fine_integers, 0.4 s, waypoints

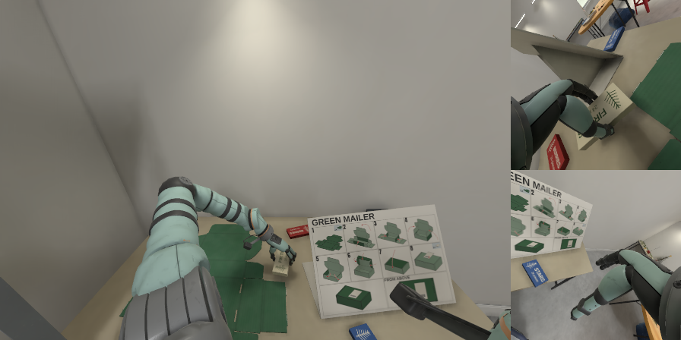R 340 44 342, 0 0 -100, 100 0 0, 81, tips 13 -10 103, 18 89 104, 3 90 105. L 354 461 58, 6 -5 -100, -68 73 -8, 50, tips 13 -8 104, 18 -70 105, 3 -70 105. Base. Head 62 21. Camera 93 84 645, 40 82 -40, 88 -47 -9
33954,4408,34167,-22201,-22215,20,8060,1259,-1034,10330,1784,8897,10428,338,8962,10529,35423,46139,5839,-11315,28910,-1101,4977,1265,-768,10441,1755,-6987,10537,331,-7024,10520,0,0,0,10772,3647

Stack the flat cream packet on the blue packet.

34004,4467,34149,-22203,-22220,26,8060,1258,-1031,10331,1785,8896,10429,337,8960,10529,31254,37653,5506,-12312,27949,-2497,3508,1292,-1905,10360,1739,-6239,10434,343,-6611,10443,-13,-3,1,10772,3648
